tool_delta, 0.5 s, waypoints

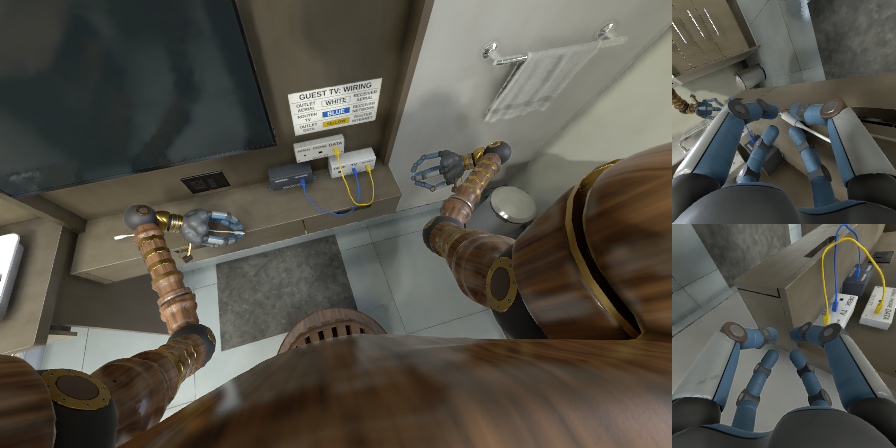R 333 831 640, -78 61 13, -34 -59 73, 32, tips 0 -25 179, 25 0 179, 0 26 179, -25 0 179. L -373 845 392, 73 66 14, -51 68 -53, 31, tips 0 25 179, 24 0 179, 0 -25 179, -25 0 179. Base. Camera 870, 0 89 45, 100 0 0

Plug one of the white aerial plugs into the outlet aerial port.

R500500500500500500501t500499500i500500500m500500500r500500500 L498507502509501517484t500492500i493500500m500507500r503500500 B500500500
